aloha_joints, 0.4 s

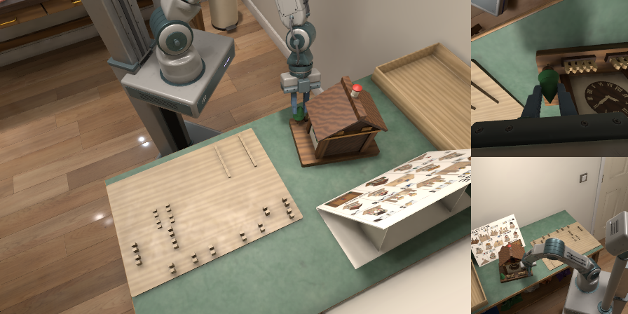R joints -45 33 -45 126 8 18 58, 501 -20 96, 21 -32 -92, 85 53 1, 24. Torso joints 556. Base. Camera 583 -628 841, -24 43 -87, 92 39 -6
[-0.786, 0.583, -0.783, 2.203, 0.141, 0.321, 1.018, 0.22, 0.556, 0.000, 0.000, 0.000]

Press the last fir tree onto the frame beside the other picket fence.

[-0.734, 0.609, -0.732, 2.204, 0.169, 0.283, 1.005, 0.00, 0.556, 0.000, 0.000, 0.000]
